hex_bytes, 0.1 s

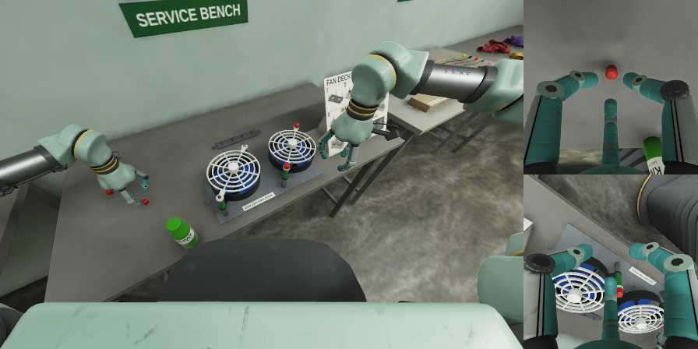R 225 379 359, 0 100 0, -81 0 -59, 50, tips 0 -33 147, 29 17 147, -29 16 147. L -437 528 324, 0 100 0, 54 0 84, 36, tips 0 26 147, 22 -13 147, -22 -13 146. Base. Head 0 52. Camera 587, 0 79 62, 100 0 0

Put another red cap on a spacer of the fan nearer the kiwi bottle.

800800800800800800A5A8008008008008008008008008007FA80485D800800800BFE800800800800800800800800800800800800800800
